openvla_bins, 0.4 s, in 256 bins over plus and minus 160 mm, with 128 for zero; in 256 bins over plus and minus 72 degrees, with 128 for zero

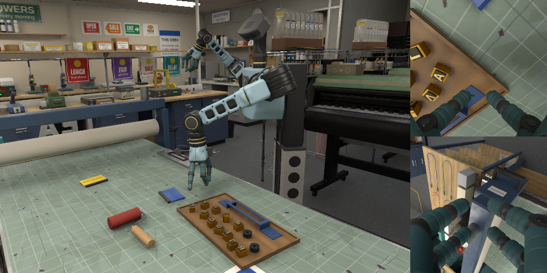R -112 -418 1795, -50 74 45, 65 66 -38, 18, tips 19 -17 131, 19 17 131, -19 17 131, -19 -17 131. L -9 158 1067, 12 96 24, 25 -26 93, 112, tips 19 92 115, 19 -92 115, -19 -16 131, -19 17 131. Base. Camera 514, -3 -97 -26

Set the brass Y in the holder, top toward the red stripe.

128 128 128 128 128 128 41 128 128 128 128 128 128 128 128 128 128 128 128 152 147 61 127 120 117 255 128 128 128 128 128 128 128 128 128 128 128 128 128 128 128
